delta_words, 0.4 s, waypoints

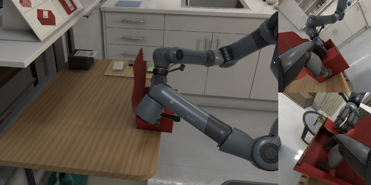R 94 688 1042, 0 100 2, -26 1 -96, 53, tips 17 12 124, 27 82 125, 6 82 124, -16 81 121. L 76 636 906, 6 92 39, -14 40 -91, 57, tips 17 -11 124, 27 -84 125, 6 -85 125, -16 -83 121. Base. Camera 1487, 0 51 86, 100 -1 0

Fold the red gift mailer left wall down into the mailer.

R right 1 down 9 away 2 tipaway 1 tipright 1 close 1t500500500i500500501m500499500r500500500 L left 1 down 24 away 7 tipnear 13 tipleft 2 close 8t500492500i500505501m500502500r500505500 B500500500
